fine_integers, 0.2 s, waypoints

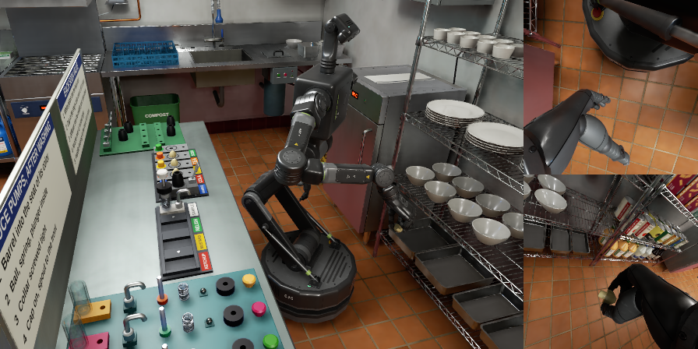R 427 -367 865, -8 3 -100, 99 8 -7, 13, tips 15 28 124, 15 68 125, 6 44 67, -10 42 59, -22 41 54. L -223 321 428, -73 0 -68, -68 0 73, 96, tips 15 12 123, 21 -106 124, 4 -106 125, -13 -107 122, -28 -104 102. Base. Camera 481 -1572 1705, -38 78 -50, 89 45 2
42663,-36651,86525,-20803,-22531,459,1270,1519,2829,12441,1528,6829,12538,626,4368,6651,-987,4170,5941,-2165,4067,5384,-22292,32056,42839,17363,-17395,-7561,9600,1505,1200,12308,2109,-10567,12423,399,-10621,12530,-1253,-10690,12154,-2813,-10438,10221,0,0,0

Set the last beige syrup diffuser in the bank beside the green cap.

43774,-37191,91879,-20596,-23089,570,0,1583,3341,12333,1518,6295,12425,624,4374,6671,-993,4170,5939,-2076,4141,5314,-22295,32086,42817,17360,-17398,-7552,9600,1505,1200,12308,2109,-10564,12424,399,-10618,12530,-1253,-10690,12154,-2813,-10437,10222,-7,4,-3
